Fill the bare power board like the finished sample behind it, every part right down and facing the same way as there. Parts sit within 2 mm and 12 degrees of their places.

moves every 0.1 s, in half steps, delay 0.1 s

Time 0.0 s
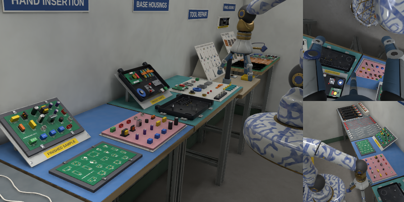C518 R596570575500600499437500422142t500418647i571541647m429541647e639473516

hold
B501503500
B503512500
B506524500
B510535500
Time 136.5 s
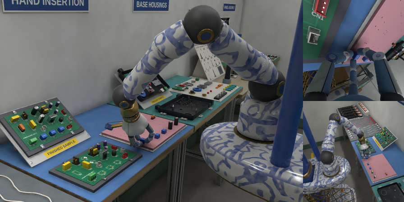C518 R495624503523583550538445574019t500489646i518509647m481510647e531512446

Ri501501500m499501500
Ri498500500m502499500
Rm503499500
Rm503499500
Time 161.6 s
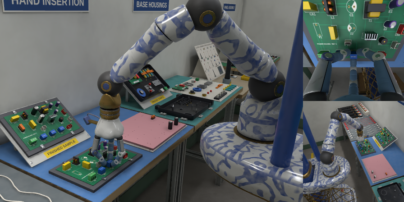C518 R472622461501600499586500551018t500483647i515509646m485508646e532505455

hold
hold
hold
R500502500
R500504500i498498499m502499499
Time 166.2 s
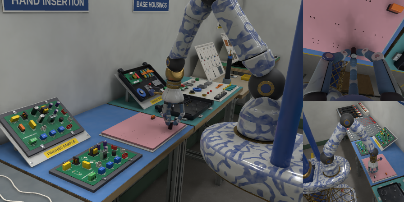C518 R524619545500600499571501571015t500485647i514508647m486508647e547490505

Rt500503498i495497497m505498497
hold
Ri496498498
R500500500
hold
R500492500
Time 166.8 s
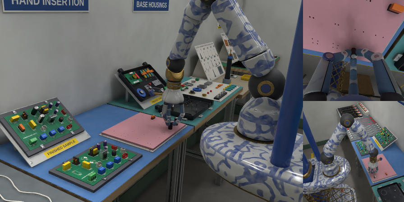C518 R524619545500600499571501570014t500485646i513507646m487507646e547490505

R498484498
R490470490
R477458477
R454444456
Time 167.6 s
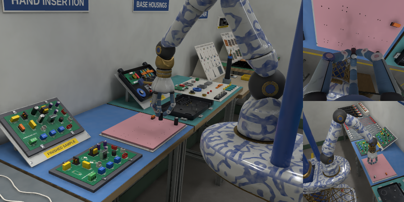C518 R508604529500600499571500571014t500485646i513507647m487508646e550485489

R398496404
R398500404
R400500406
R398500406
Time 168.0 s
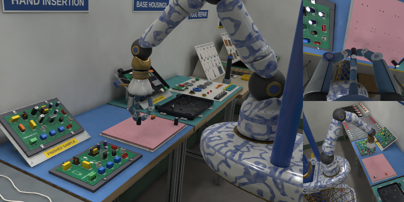C518 R486603509501600499571500570014t500485646i513508646m487508647e541490479

R398500404
R398506404
R400514406e448562454
R408530414
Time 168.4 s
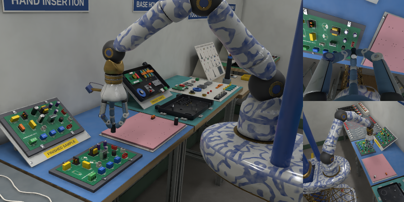C518 R465604488501600499571500570014t500485646i513508646m487507647e530501470

R421542425
R442548448
R465546467
R483536487500498502500
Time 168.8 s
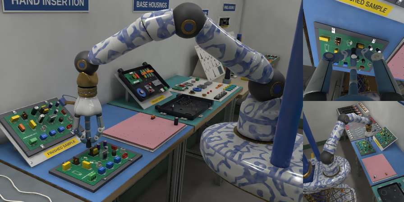C518 R450613474501600499571500570014t500485646i513508646m487507647e521515465

R494524498
hold
R502502502
hold
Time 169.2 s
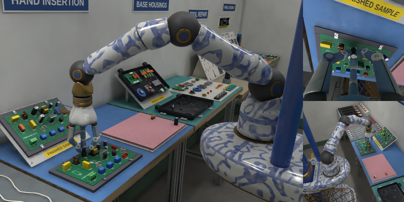C518 R449617473501600499570500571014t500485646i513508646m487507647e520517465

hold
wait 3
R500502500
R500506500
R500508500
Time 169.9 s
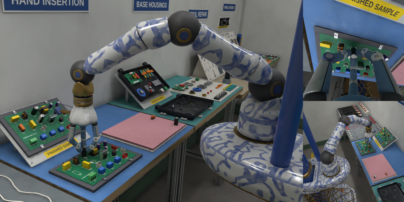C518 R449618473501600499570500571014t500485646i513508646m487507647e520517464

R500508500
R500506500
hold
hold
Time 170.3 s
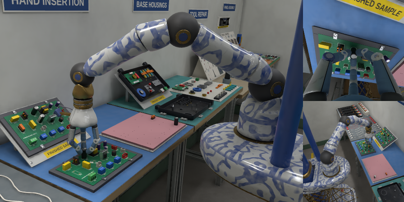C518 R449619473501600499570500571014t500485646i513508646m487507647e520518464

hold
R500502500
R500504500t500502499i497498498
Rt500501500i499499500m501499500
Rt500499500i501500500m499500500
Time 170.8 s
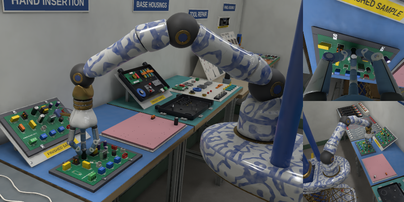C518 R449620473501600499570500571015t500485646i513508646m487507647e520518464

Rt500499500i501501500m499501500
Rt500498500i502501500m498501500
Rt500498500i502501500m498501500
Rm498501500
Rt500499500
Rt500499500
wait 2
R500488500
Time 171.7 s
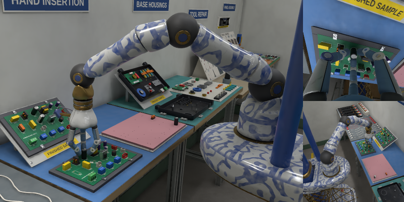C518 R449620473501600499570500571021t500482647i516509647m484509647e520518464

R500474502
R508456510500498500500
R521448521500496500500t500499500i501501500
R542464542500492500500
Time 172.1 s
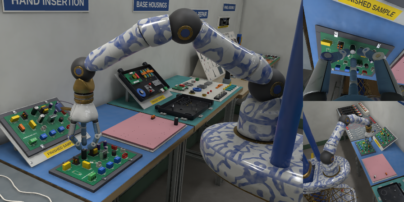C518 R451612475500600499569500572021t500481647i516509647m484509647e523512465

R561486563500490500500
R578498581500486500500
R590500590500484498500
R596500594500484498500
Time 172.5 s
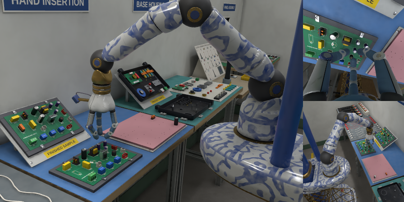C518 R466610491500600499562501578023t500481647i517510647m484509647e530501473

R592500592500484498500
R592498592500482498500
R594498594500482498500
R594500594500484500500
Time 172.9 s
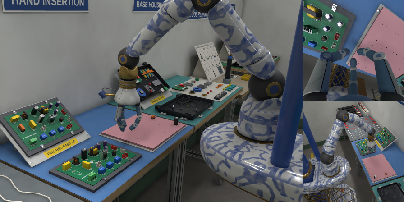C518 R486610511500600498552501586023t500481647i517510647m484509647e539492484

R592500594502484500500
R594500594502482498500
R594500594500482498500
R594500594500484498500
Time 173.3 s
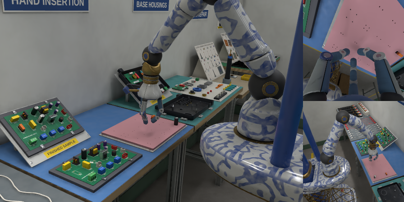C518 R505610531500600499540501591023t500481647i517510647m484509647e547487495

R592500594500484498500
R588502588502484498500
R584506584502484500500
R569512567500488500500
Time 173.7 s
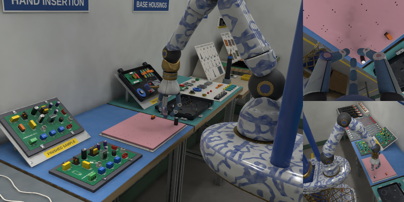C518 R524611550500600499529501596023t500481647i517510647m484509647e554486506

R550520548500492500500
R525518527
R511514512502498498500
hold
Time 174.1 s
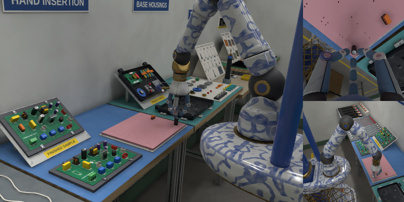C518 R531614557500600499526501597023t500481647i517510647m484509647e555488512

hold
R500500500
hold
R500502500
R500512500
R500522500t500503500i497498500m503499500
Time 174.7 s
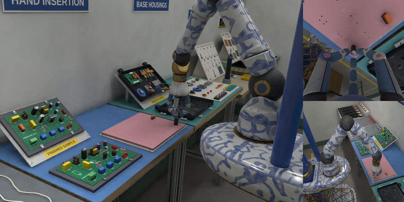C518 R531615557500600499526501597023t500481647i517510647m484509647e554489513

R500522500t500505500i495497500m505498500
R500516500t500505500
Rt500505500i495497500m505497500
Rt500501499i497498498m503498498
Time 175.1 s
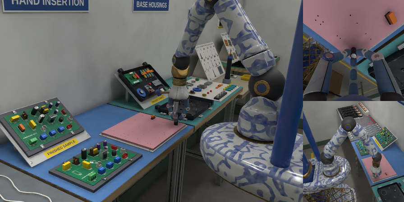C518 R531619557500600499526501597015t500485647i514508647m487508647e552491514

Rt500503498i495497497m505497497
hold
Ri496498498m504498498
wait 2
R500494500
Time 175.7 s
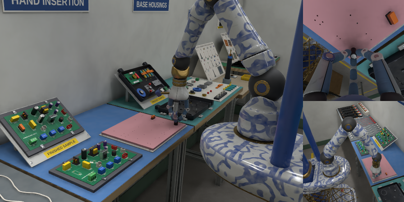C518 R531619557500600499526501597014t500485646i513507647m487507647e552491514

R500484498
R494470492500492500500
R485460483500482500500
R470460465500464500500
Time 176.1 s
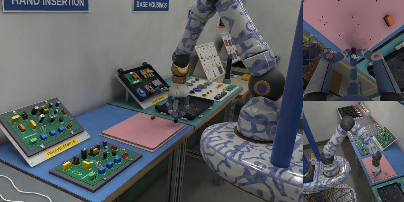C518 R529614555500600499520501598014t500485646i513507647m487507647e555488511

R456468448500446500500
R443482432498430500500
R435494425498422500500
R431500421500420500500
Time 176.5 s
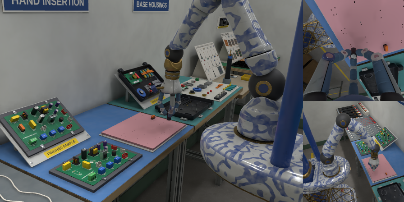C518 R518610542500600499473501596014t500485646i513507647m487507647e555485505

R430500419500418500500
R432500419498418500500
R433500421498418502500
R433498421498420502500
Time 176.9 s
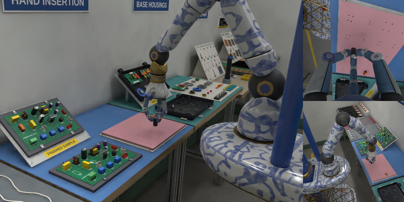C518 R504610525500600499423501564014t500485646i513507647m487507647e552486500

R433498421498420500500
R433500421498418500500
R431500421500418502500
R433500421500418502500
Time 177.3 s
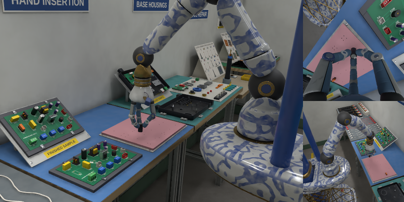C518 R490609508501600499400501509014t500485646i513507647m487507647e546489498

R433500421500418500500
R433500421498420500500
R433500421498420502500
R433500423498420502500
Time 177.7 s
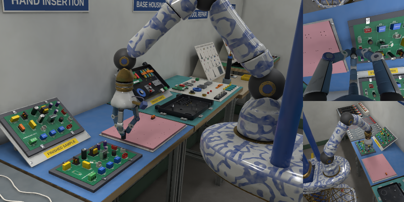C518 R476609491501600499413500451014t500485646i513507647m487507647e538494496

R435500421500420500500
R435500423500420500500
R439500429500426502500
R451506440498440502500
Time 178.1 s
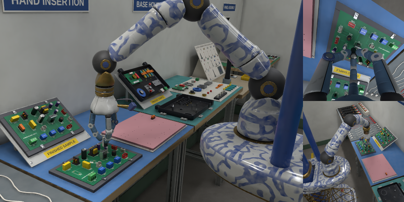C518 R462609475501600499453500412014t500485646i513507647m487507647e528503493

R466514455498456502500
R481526475500474502500
R492532490500488502500
R498528498
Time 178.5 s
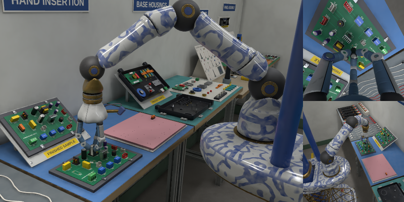C518 R457614468501600499474499403014t500485646i513507647m487507647e523510491

R500518500
R500508500
hold
hold
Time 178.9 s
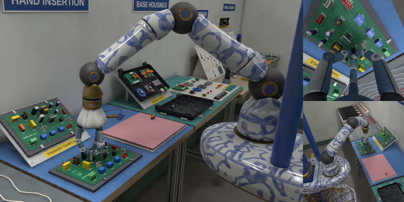C518 R457617468500600499474499403014t500485646i513507647m487507647e522511491

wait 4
R500502502
R500506502
R500508502500502500500
R500508500
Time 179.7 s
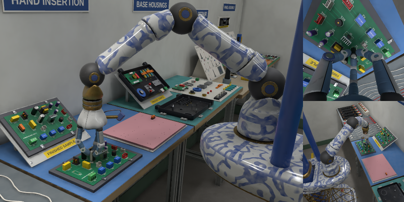C518 R457618468500600499474499404014t500485646i513507647m487507647e522511491

hold
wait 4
R500498500
R500494500
hold
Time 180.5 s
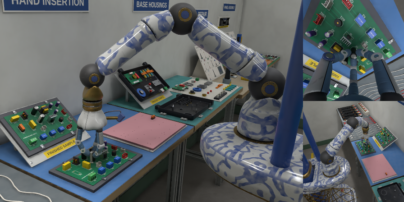C518 R457618468500600499473499404014t500485646i513507647m487507647e522511491

hold
R502504498
R502508498
R500506500
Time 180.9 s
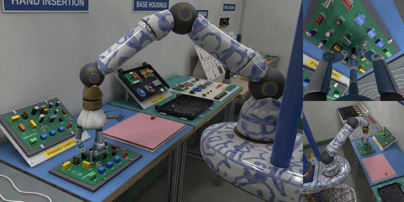C518 R457618468500600499473499404014t500485646i513507647m487507647e522511491

hold
hold
hold
R500502500
R500504500t500502499i497499498m503498498
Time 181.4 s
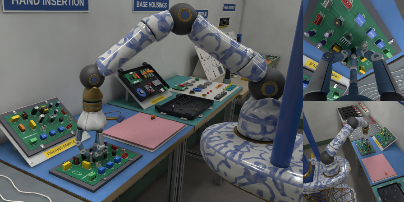C518 R457619468500600499473499404014t500485646i513507647m487507647e522512491

Rt500501500i499499500m501499500
Rt500499500i501500500m499500500
Rt500499500i501501500m499501500
Rt500498500i502501500m498501500
Rt500498500i502501500m498501500
Ri502501500m498501500
hold
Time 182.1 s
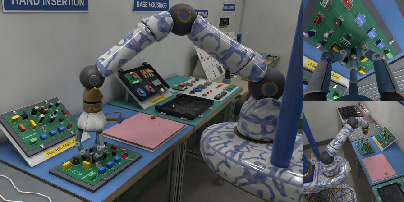C518 R457619468500600499473499404021t500482647i516509647m484509647e522512491

Rt500499500
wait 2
R500488500
R500476502
R505464512500504500500
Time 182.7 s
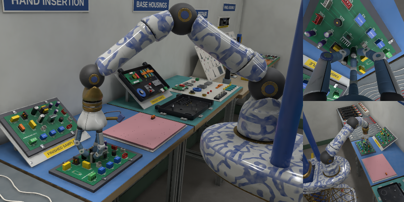C518 R457617468500600499473499404022t500481647i517509647m484509647e522511491

R511462528500510500500t500503500i498499500m502499500
R524474551500520500500t500503499i496498498m504498498
R537490576500528500500t500502500i498499500m502499500
R546498596500534498500t500502499i496498498m504498498
